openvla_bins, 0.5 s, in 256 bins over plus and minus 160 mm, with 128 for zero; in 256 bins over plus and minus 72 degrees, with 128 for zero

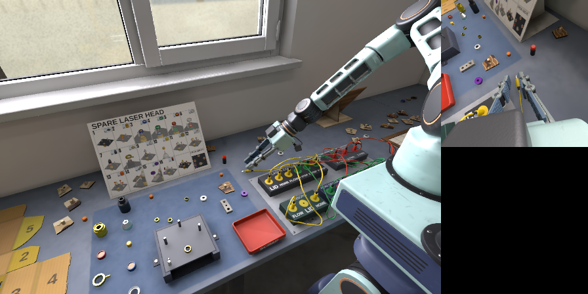R 117 60 851, -65 65 39, -8 -57 81, 24. Base. Camera 587, -4 -82 -57

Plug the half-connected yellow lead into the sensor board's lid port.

130 130 131 128 129 129 44 128 128 128
